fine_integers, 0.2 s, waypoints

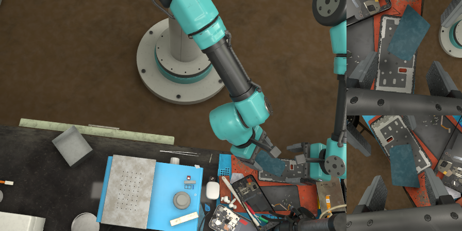R 736 191 820, 29 58 -76, 89 -46 -1, 66. L 762 289 803, -7 -59 -81, -99 14 -2, 85. Camera 969 -53 1838, -33 -1 -94, 0 100 0
73566,19080,81972,-22693,-13697,-8248,6600,76165,28889,80274,17096,-19765,5774,8487

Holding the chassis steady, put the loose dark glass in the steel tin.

73663,19383,81672,-22688,-13706,-8257,6600,77512,29209,79767,17792,-19179,6093,8487
